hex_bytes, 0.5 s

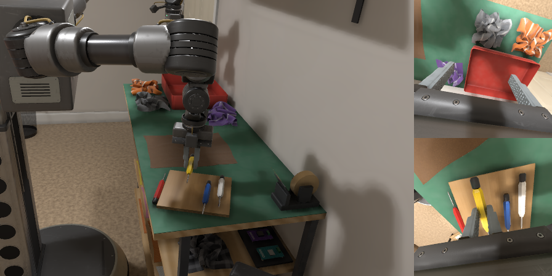R -3 531 898, 0 100 0, 100 0 -7, 16. L -126 311 1537, 0 100 0, -27 0 96, 110. Base. Camera 608, 4 44 90, 100 -8 0

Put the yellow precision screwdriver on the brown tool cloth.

CF96B47DA8117F763BFD4800800800800800800000800800800
